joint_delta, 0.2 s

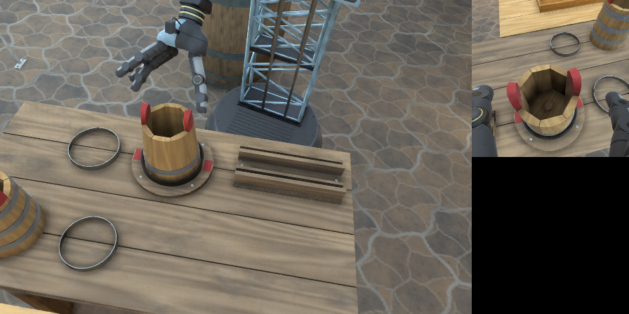R joints 44 39 30 138 -7 -38 72, 671 -114 1009, 75 3 -66, -1 -100 -7, 152, tips 0 -93 176, 30 124 157, 0 91 178, -30 125 157. Torso joints 620. Base. Camera 1201 246 1630, -56 -18 -81, -39 92 7

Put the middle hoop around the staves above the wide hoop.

R547460516471473577525499t500500500i500500500m500500500r500500501 B500500500
